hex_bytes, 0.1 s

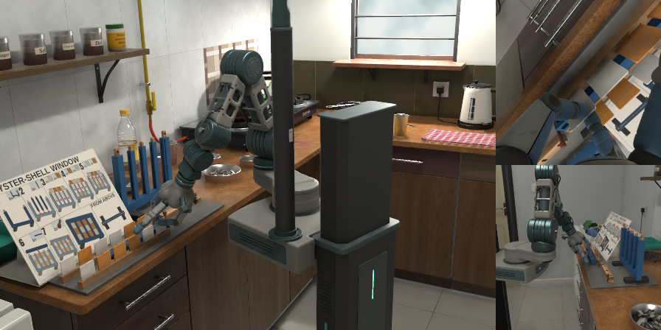R -285 664 1554, -49 86 15, -73 -50 47, 0, tips 0 5 148, 126 0 136, 0 20 158, -127 0 135. Base. Camera 1548, -1 30 95, 100 4 0

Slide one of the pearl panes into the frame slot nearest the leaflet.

81885C764800800800FFF800800800800800800800800800800800800800800800
